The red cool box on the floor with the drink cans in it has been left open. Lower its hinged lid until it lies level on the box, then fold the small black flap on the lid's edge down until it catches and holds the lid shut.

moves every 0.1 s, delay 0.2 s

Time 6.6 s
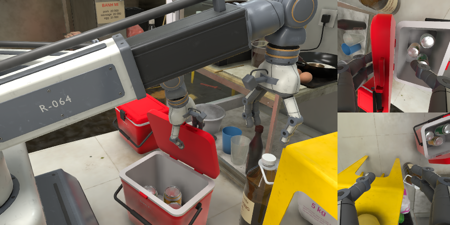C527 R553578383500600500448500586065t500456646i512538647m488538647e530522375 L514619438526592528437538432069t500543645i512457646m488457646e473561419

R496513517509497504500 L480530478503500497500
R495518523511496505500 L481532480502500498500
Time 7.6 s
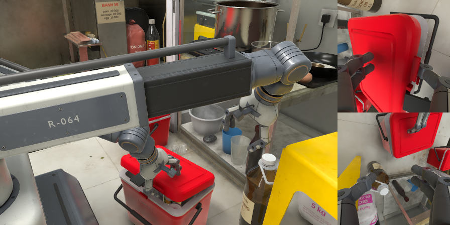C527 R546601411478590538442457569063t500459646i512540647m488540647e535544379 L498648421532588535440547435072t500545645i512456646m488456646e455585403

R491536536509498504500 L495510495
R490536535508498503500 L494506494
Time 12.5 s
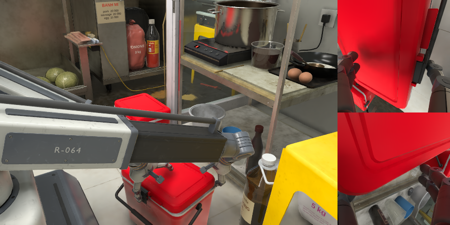C527 R531663453468579552444440557118t500431644i512571645m488562648e531604409 L487656430524586544435548441117t500561650i512427646m488427646e449592405

R503477502t500503503i500492504m500506499 L496487497490498509500t500507498
R502470501t500507504i500487506 L498484499489497510500t500516495
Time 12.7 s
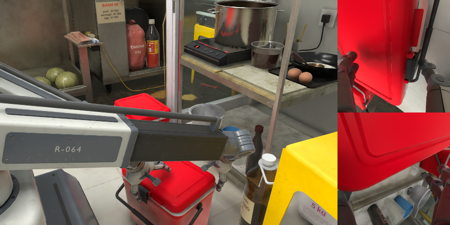C527 R532661455468579553444440557126t500417641i512587641m488570647e532603410 L485655429522588542434545439112t500556651i512426646m488426646e449591405

R502466498t500505503 L499478500489498508500t500517495
R501464493 L500471502490499505500t500512496
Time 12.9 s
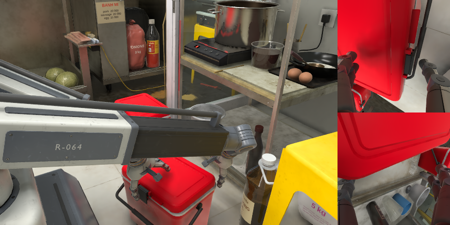C527 R533655455469579553444440556126t500422644i512577645m488573646e532598410 L485652428514593535433535435119t500563650i512426646m488426646e452587408

R501465489 L502467504492499502500t500506498
R501468487t500501500 L504468505494499500500
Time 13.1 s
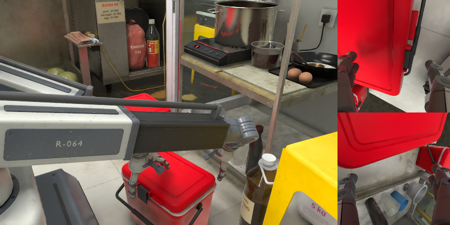C527 R533650454469579553444440557126t500424645i512575646m488574646e532595410 L484648428511595529432529433126t500571647i512426646m488426646e454584410

R501475488 L504473506495500500500
R501481491 L503479504
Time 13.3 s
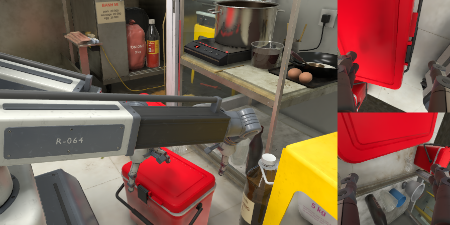C527 R533642451469579553443440556126t500425646i512574647m488574646e532586407 L485640429510597524432524430126t500575646i512426646m488426646e455576414

R500488494 L502486503499500499500
hold
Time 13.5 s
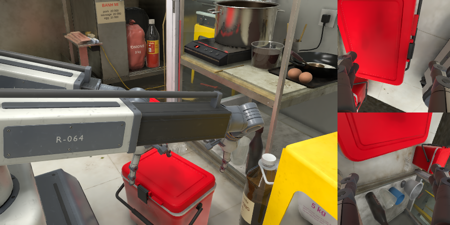C527 R534638450469579553443440556126t500425646i512574647m488574646e532584406 L486637430510597521432522430126t500575646i512426646m488426646e455573416

hold
hold
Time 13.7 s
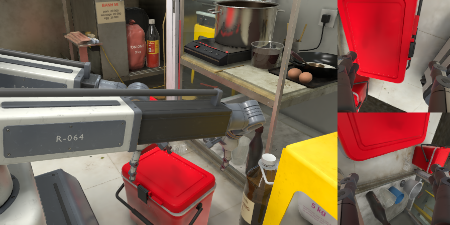C527 R534636448469579553444440557126t500425646i512574647m488574646e532582404 L486634431511597521432522430126t500575646i512426646m488426646e455571417

hold
hold
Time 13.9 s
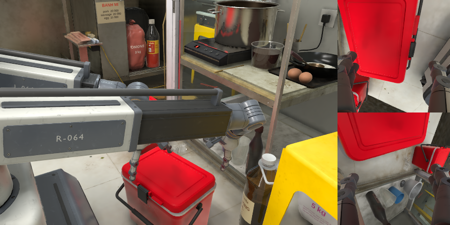C527 R534636448469579553444440556126t500425646i512574647m488574646e532582404 L486634431511597521432522430126t500575646i512426646m488426646e455571417

hold
hold
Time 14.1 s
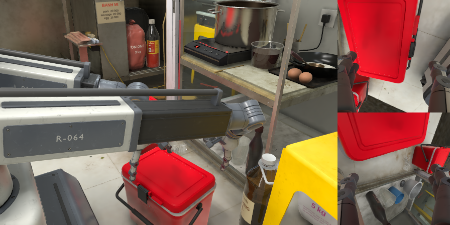C527 R534637448468579553444440556126t500425646i512574647m488574646e532582404 L486634431511597521432523430126t500575646i512426646m488426646e455571417

hold
hold
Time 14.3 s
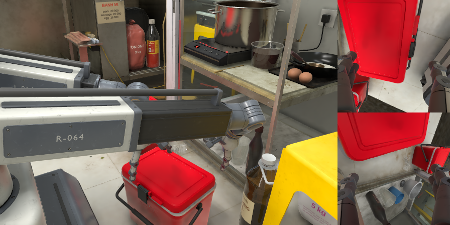C527 R534637449468579553444440556126t500425646i512574647m488574646e532582404 L486634431511597521432523430126t500575646i512426646m488426646e455571417

hold
hold
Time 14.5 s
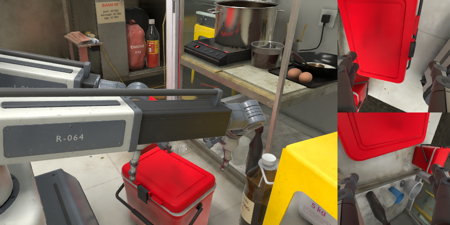C527 R534637449468579553444440556126t500425646i512574647m488574646e532582404 L486634431511597521432523430126t500575646i512426646m488426646e455571417

done
